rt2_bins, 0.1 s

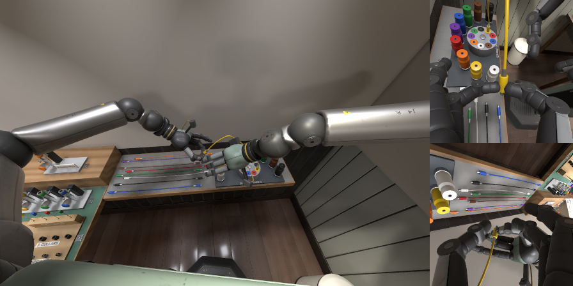R 446 32 1073, 17 68 -72, -64 63 44, 30, tips 0 -24 145, 23 41 147, 0 23 146, -23 41 147. L 511 81 1047, -9 -78 -62, -98 -3 18, 4, tips 0 13 128, 23 -77 145, 0 -9 130, -23 -89 140. Base. Camera 136 7 1513, 69 6 -72, 8 -100 0

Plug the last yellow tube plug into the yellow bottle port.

0 129 129 133 130 133 112 195 128 128 128 128 128 128 128 128 128 128 128 128 129 129 129 129 120 133 255 128 128 128 128 128 128 128 128 128 128 128 128 128 128 128
